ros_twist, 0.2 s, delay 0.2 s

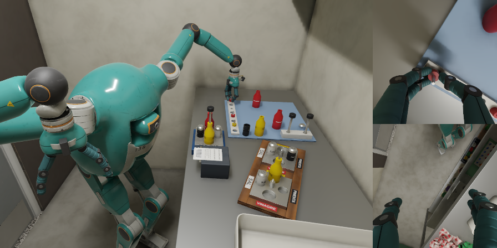R 271 -387 286, 0 0 -100, 50 87 0, 126, tips 0 -75 146, 12 74 147, -12 74 147. L 214 693 37, 0 0 -100, 85 -52 -1, 12, tips 0 15 145, 12 -14 146, -12 -14 147. Base. Camera 726 -614 707, -46 72 -53, 84 54 0

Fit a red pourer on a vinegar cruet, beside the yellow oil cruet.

right_twist: {linear: {x: 0.000, y: 0.000, z: 0.000}, angular: {x: 0.00, y: 0.00, z: 0.00}}
right_gripper: {position: 0.126}
right_thumb: {thumb_x: 0.000, thumb_y: 0.000, thumb_z: 0.000}
right_index: {index_x: 0.000, index_y: 0.000, index_z: 0.000}
right_middle: {middle_x: 0.000, middle_y: 0.000, middle_z: 0.000}
left_twist: {linear: {x: 0.142, y: 0.032, z: 0.132}, angular: {x: 0.00, y: 0.00, z: 0.00}}
left_gripper: {position: 0.000}
left_thumb: {thumb_x: 0.000, thumb_y: 0.000, thumb_z: 0.000}
left_index: {index_x: 0.000, index_y: 0.000, index_z: 0.000}
left_middle: {middle_x: 0.000, middle_y: 0.000, middle_z: 0.000}
cmd_vel: {linear: {x: 0.000, y: 0.000}, angular: {z: 0.00}}
